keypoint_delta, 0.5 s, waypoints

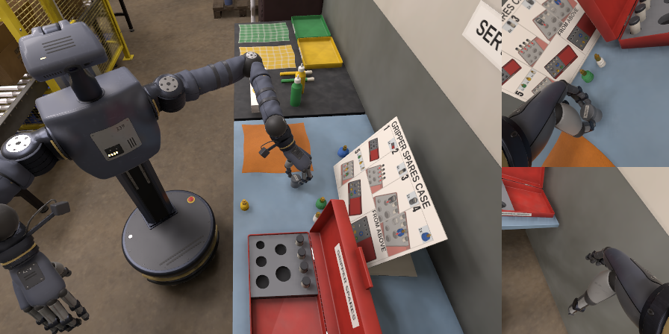R -416 641 166, 0 100 0, 60 0 -80, 96, tips 15 -12 123, 21 106 124, 4 106 125, -13 107 122, -28 104 102. L 136 835 613, 0 100 0, -82 0 57, 32, tips 15 -22 124, 24 -68 126, 6 -69 125, -10 -40 66, -21 -39 60. Base. Camera 880, -3 78 63, 100 4 0

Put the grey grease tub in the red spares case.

R500500500 L499477497513501490486501509t501484497i499505498m499508497r500500495l501498495 B500500500
